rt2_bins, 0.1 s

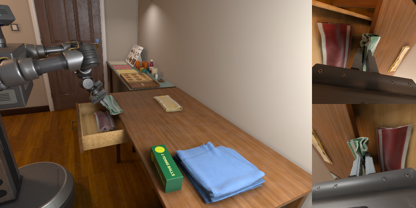R 562 -55 815, 59 -2 -81, -81 3 -59, 9. L 570 143 814, 59 -3 -81, 81 -4 59, 11. Base. Camera 340 -1204 1353, 42 81 -41, 90 -43 6

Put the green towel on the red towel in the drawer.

0 127 128 128 128 128 128 237 127 128 129 128 129 128 235 128 128 128
